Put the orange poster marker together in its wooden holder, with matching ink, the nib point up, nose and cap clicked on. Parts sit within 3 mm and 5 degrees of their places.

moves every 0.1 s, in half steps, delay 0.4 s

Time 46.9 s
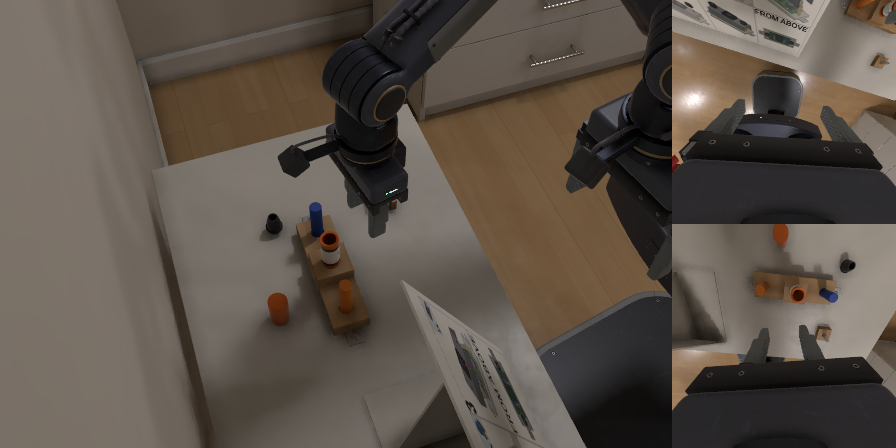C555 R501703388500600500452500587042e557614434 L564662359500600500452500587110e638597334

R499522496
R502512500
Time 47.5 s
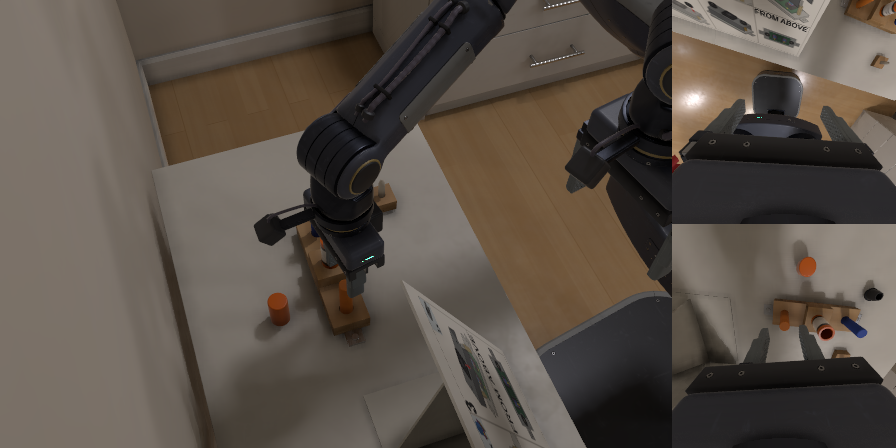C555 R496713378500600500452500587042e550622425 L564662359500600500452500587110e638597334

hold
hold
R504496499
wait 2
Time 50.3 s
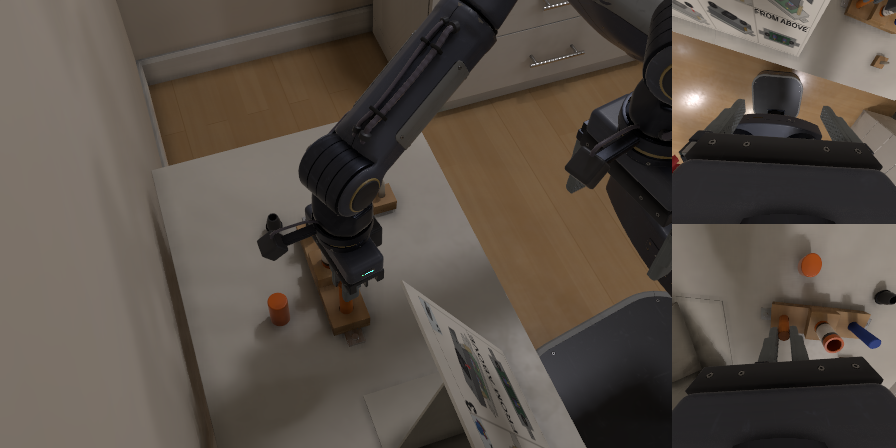C555 R496720378500600500452500587016e548624424 L564662359500600500452500587110e638597334

R485412548
R483424560
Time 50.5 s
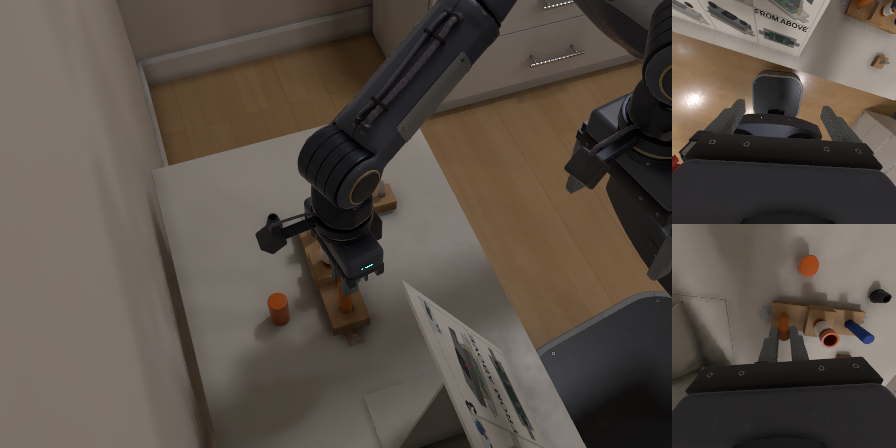C555 R496714378500600500451500587016e550622425 L564662359500600500452500587110e638597334

R483440560
R488472545
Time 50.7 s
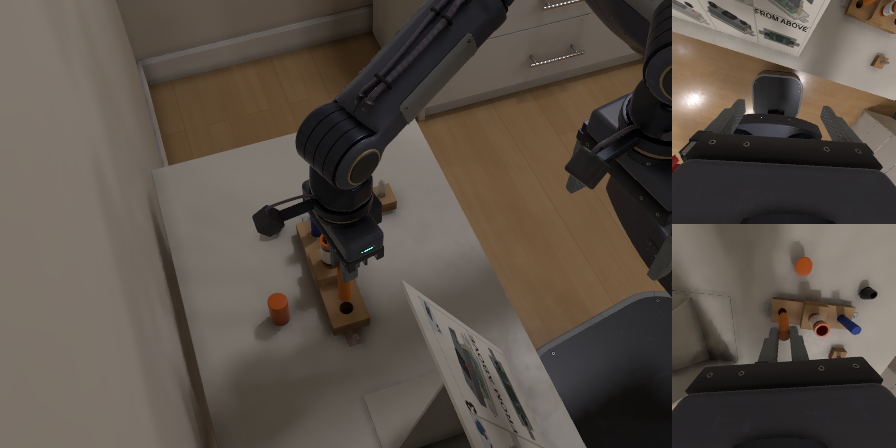C555 R495705381500600500451500587016e552619427 L564662359500600500452500587110e638597334

R493498529
R497512514
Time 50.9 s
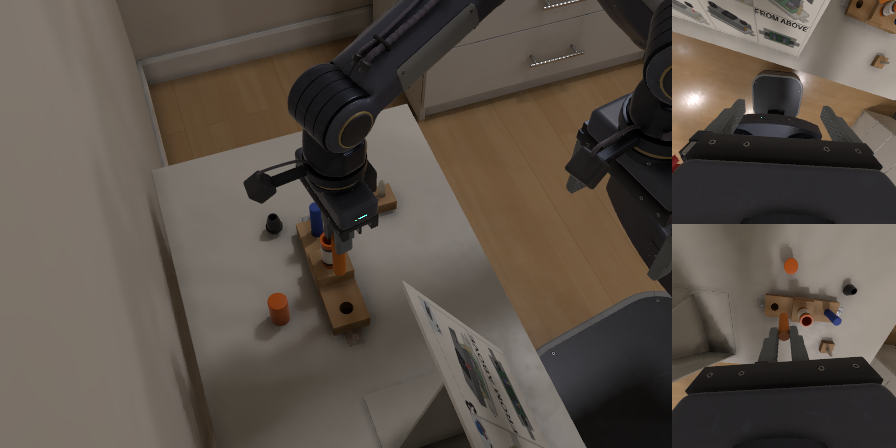C555 R493697387500600500452500588016e555616431 L564662359500600500452500587110e638597334

R501512504
hold
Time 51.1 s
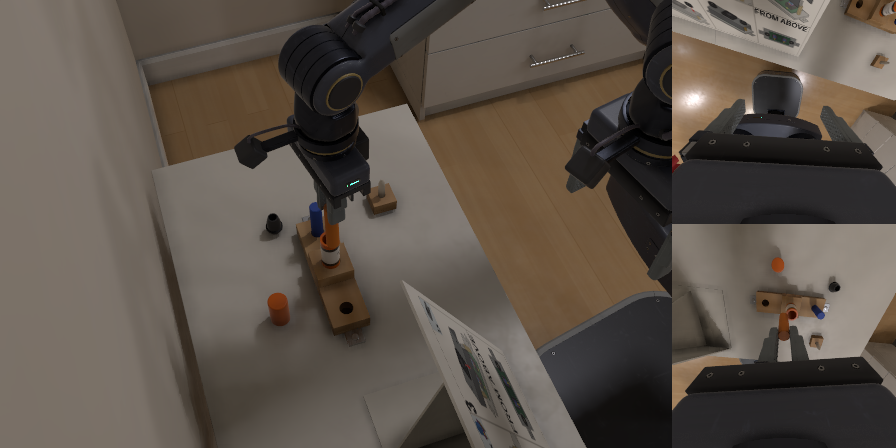C555 R492693392500600500452500587016e556615434 L564662360500600500452500587110e638597334

R502502500
hold
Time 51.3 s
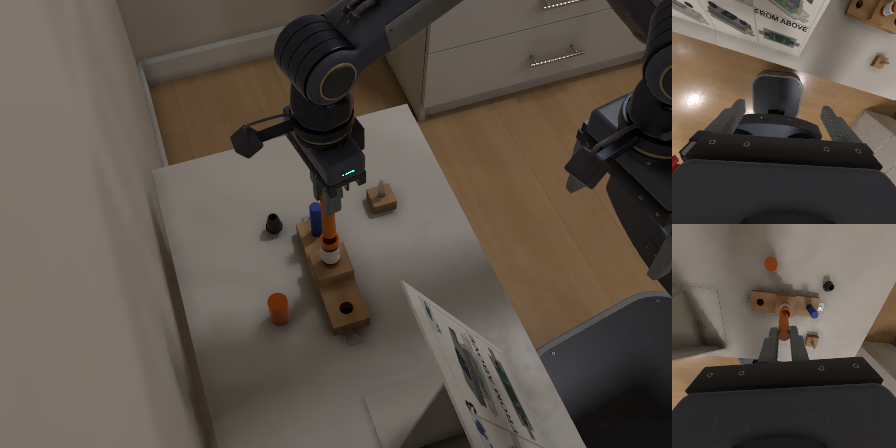C555 R491695394500600500452500587016e555616434 L564662359500600500452500587110e638597334

hold
hold
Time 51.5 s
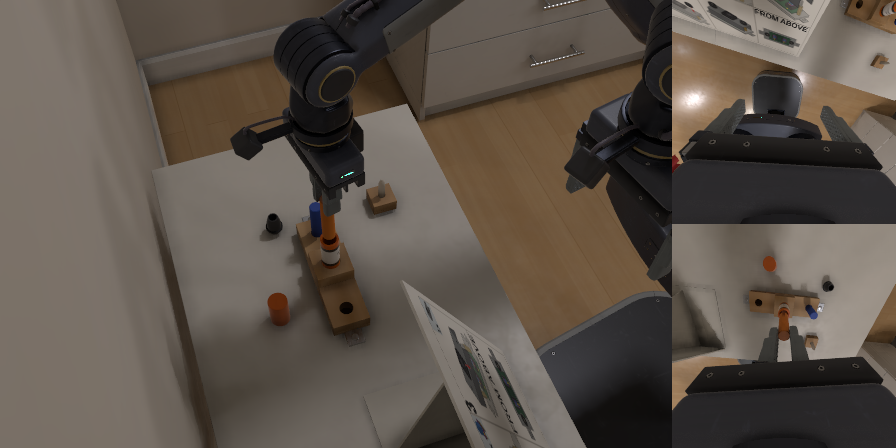C555 R491696394500600500452500587016e555616434 L564662359500600500452500587110e638597334

R504504501
R504512501
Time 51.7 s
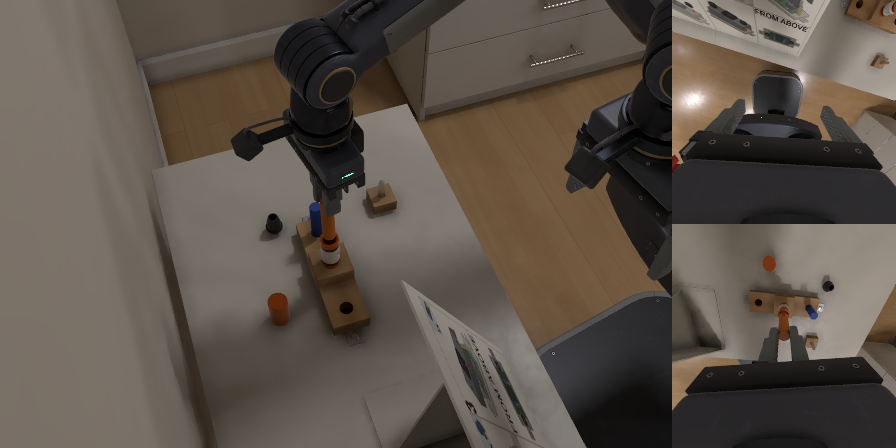C555 R491696394500600500452500587016e555616434 L564662359500600500452500587110e638597334

R502518500
R502522500
R502532500
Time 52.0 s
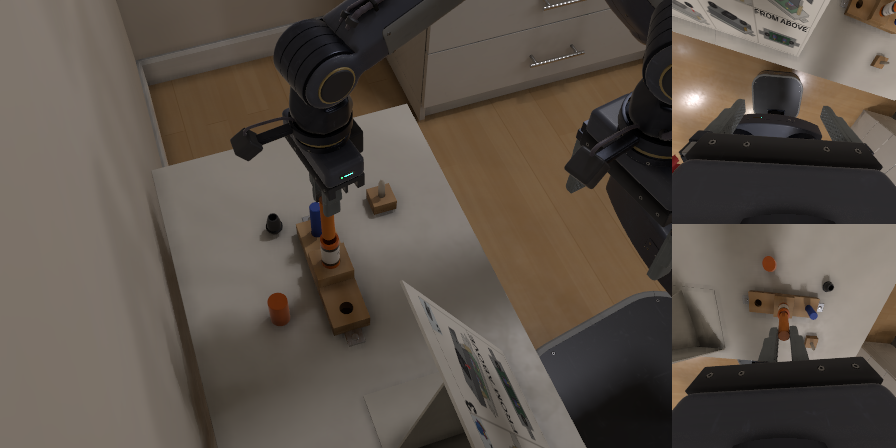C555 R491696394500600500452500587016e555616434 L564662359500600500452500587110e638597334

R502544500e483516503
R502550500
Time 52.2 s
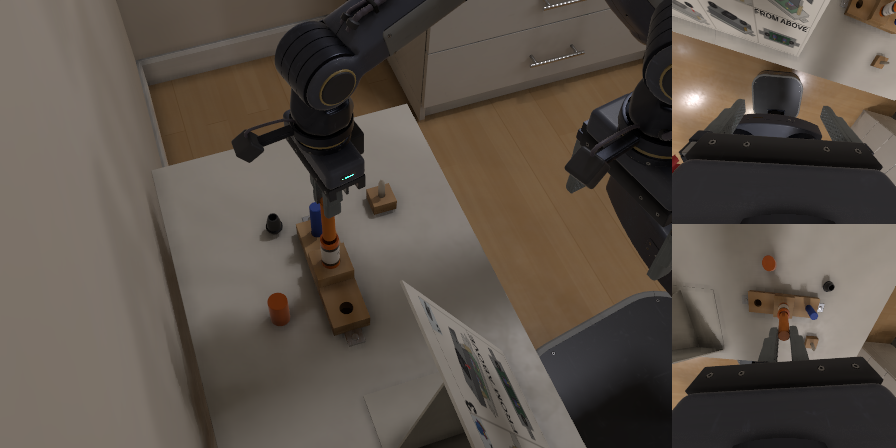C555 R491698394500600500452500587016e555617434 L564662359500600500452500587110e638597334

R504550501
R504540499
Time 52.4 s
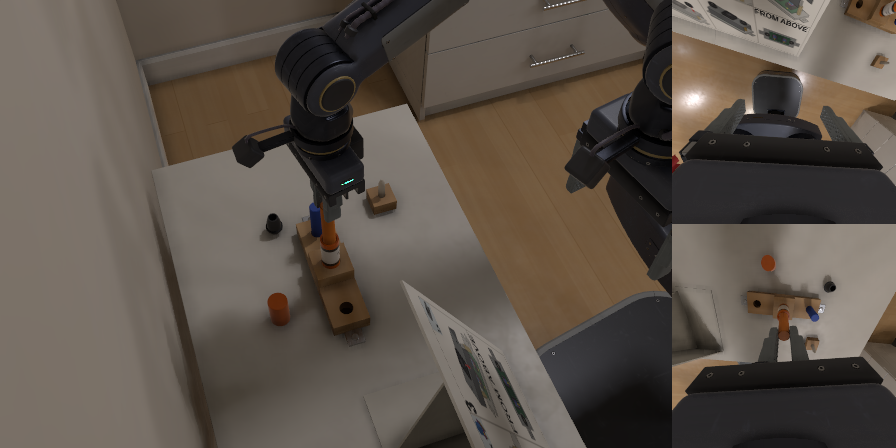C555 R491700394500600500452500587016e554617434 L564662359500600500452500587110e638597334

R502528498
R502516500
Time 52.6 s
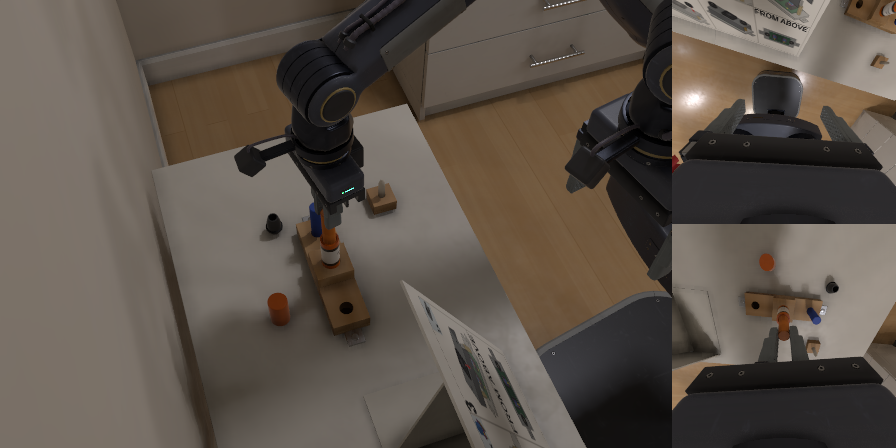C555 R491706394500600500452500587016e552619434 L564662359500600500452500587110e638597334

R502504500
hold
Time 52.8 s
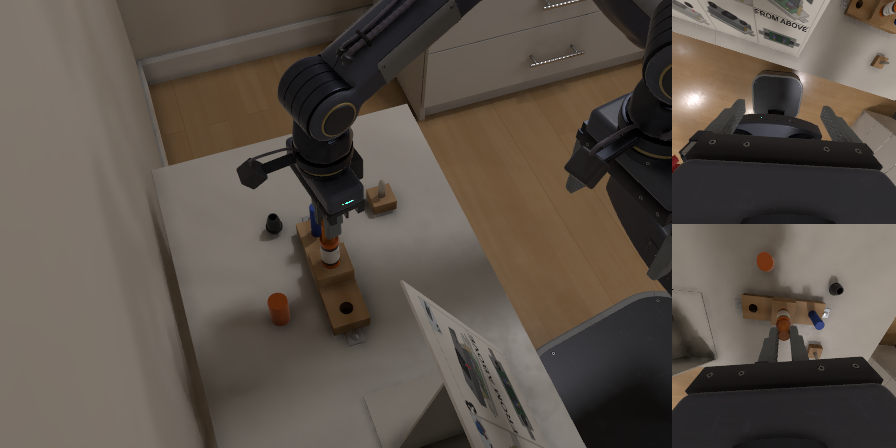C555 R491710394500600500452500587016e551620434 L564662359500600500452500587110e638597334

hold
hold
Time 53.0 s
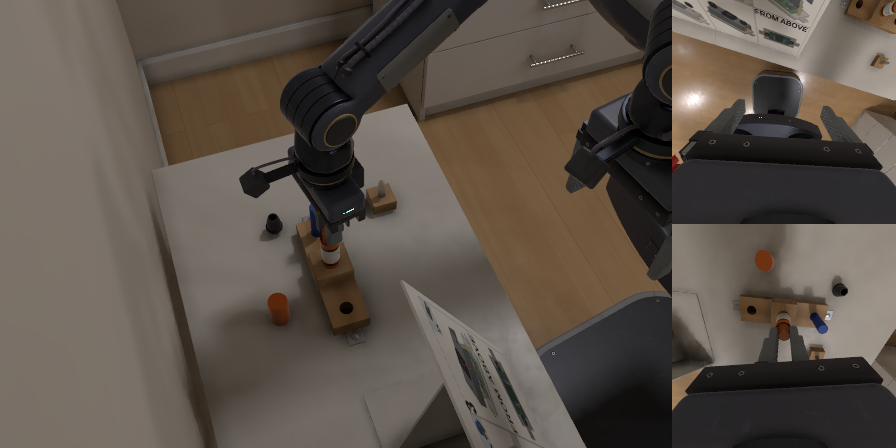C555 R491713394500600500452500587016e550621434 L564662359500600500452500587110e638597334

R502498500500500500514
hold
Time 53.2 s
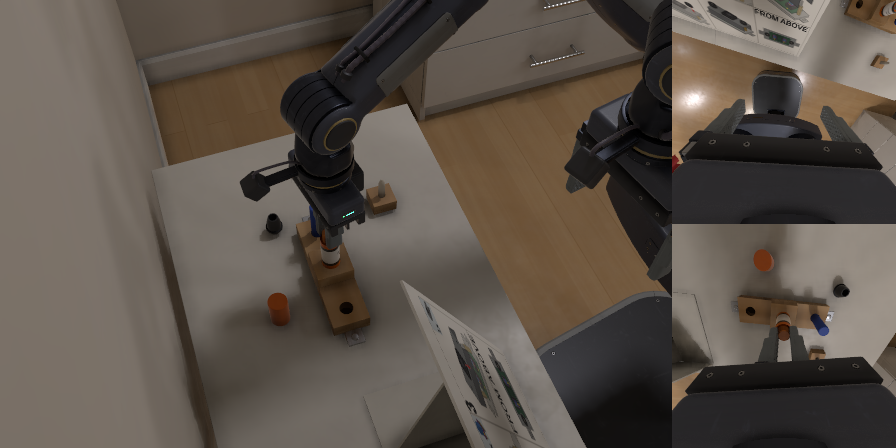C555 R491714394500600500452500587016e550621434 L564662359500600500452500587110e638597334

hold
hold
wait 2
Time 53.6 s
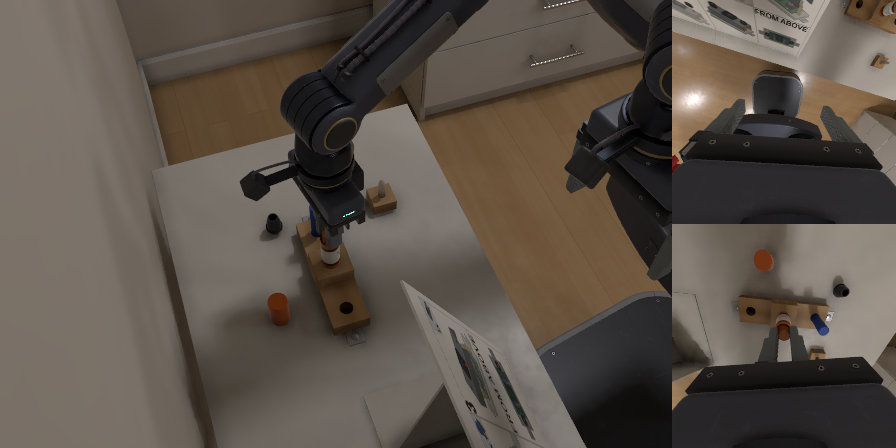C555 R491714394500600500452500587016e550621434 L564662359500600500452500587110e638597334

hold
hold
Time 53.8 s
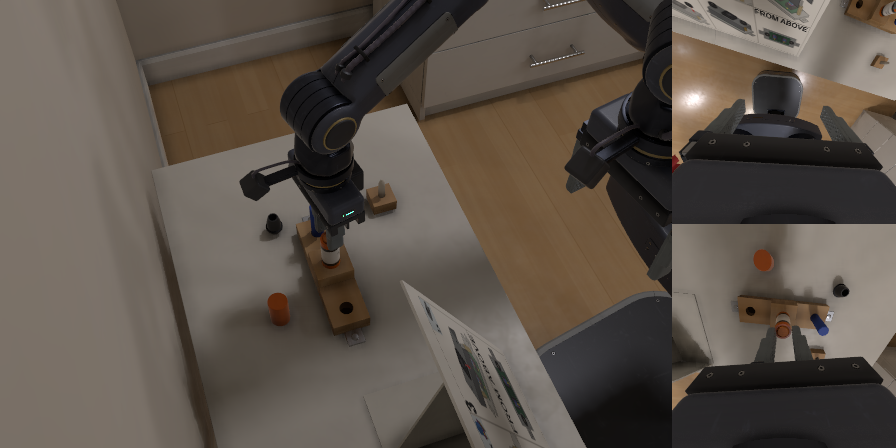C555 R491714394500600500452500587030e550621434 L564662359500600500452500587110e638597334

R500482502
R495468507500502500518
R478474522500504500500
R460494540500508500500
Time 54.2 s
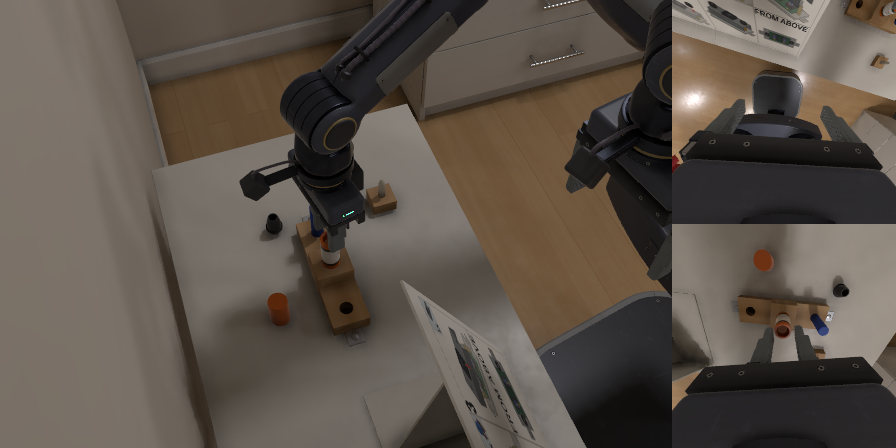C555 R491714394500600500452500587030e550621434 L564662359500600500452500587110e638597334

R441514556500512500500
R431526567500516500500
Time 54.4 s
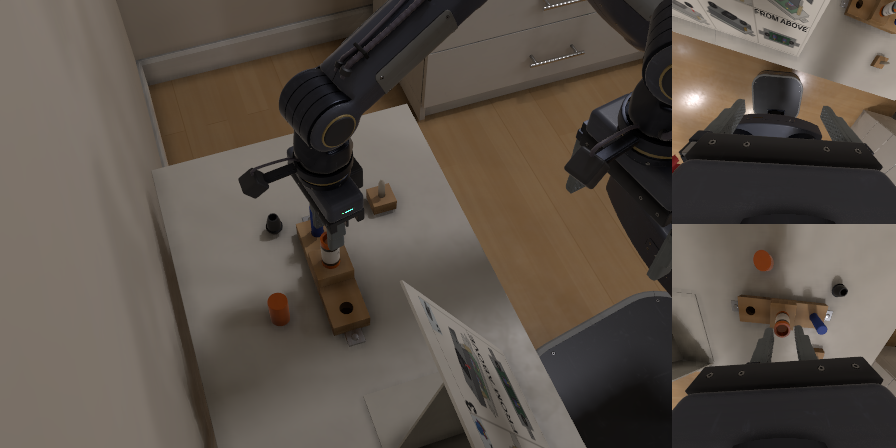C555 R491712394500600500452500588030e550621434 L564662359500600500452500587110e638597334

R433538567500516500500
R440546560500516502500
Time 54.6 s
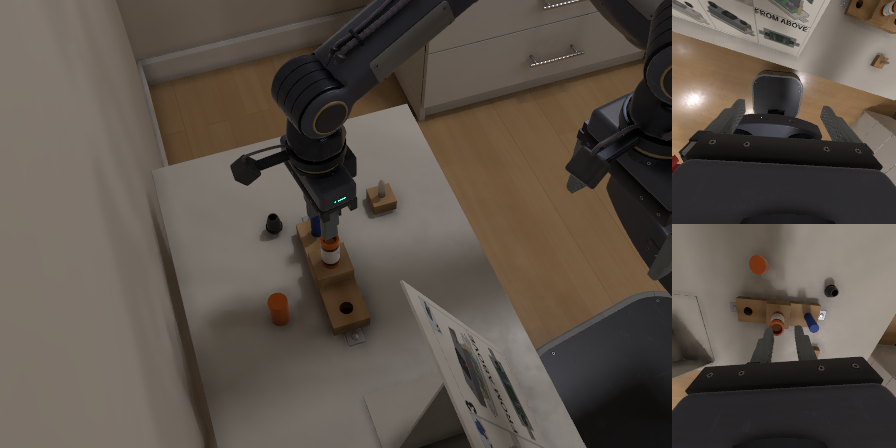C555 R487710398500600500454500589039e549622435 L564662359500600500452500587110e638597334

R460550540500512502500
R482548519
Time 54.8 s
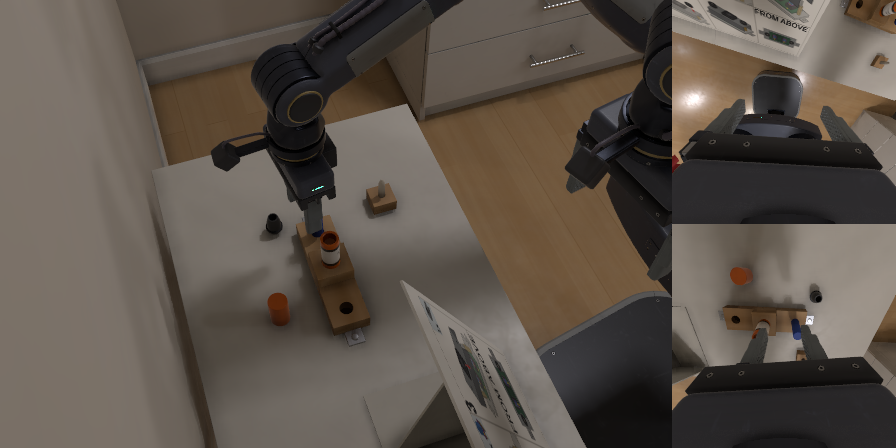C555 R479713405501600500459500591048e546626436 L564662359500600500452500587110e638597334

R495536507
R500518500
